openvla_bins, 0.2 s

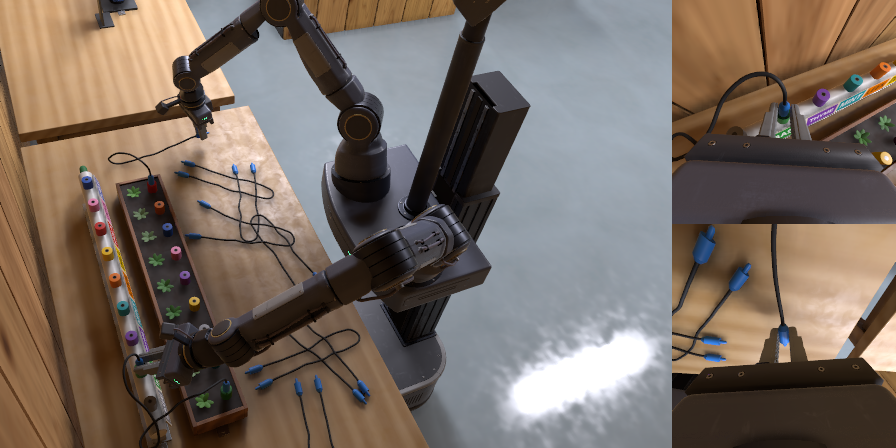R -381 -258 1824, 0 56 83, -59 -67 45, 13. L -376 273 1259, -85 27 45, 10 -75 65, 17. Base. Camera 1326, 13 -63 -76

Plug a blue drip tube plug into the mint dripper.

125 125 90 101 96 150 0 130 127 127 128 128 128 68 128 128 128
